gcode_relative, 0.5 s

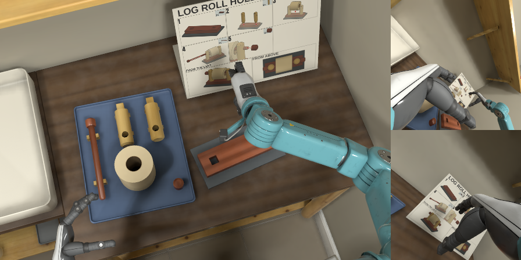R 567 -205 220, 30 -10 -95, 92 -23 32, 92, tips 15 -7 125, 21 100 126, 4 100 125. L 389 229 279, 4 -98 17, -100 -2 9, 96, tips 15 12 123, 21 -106 124, 4 -106 125. Base. Camera 139 115 1370, 31 -15 -94, -42 -91 0

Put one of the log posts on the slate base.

T1 G91 G1 X-0.4 Y0.1 Z0.2
M100 (base) 53.6 93.9 -7.7
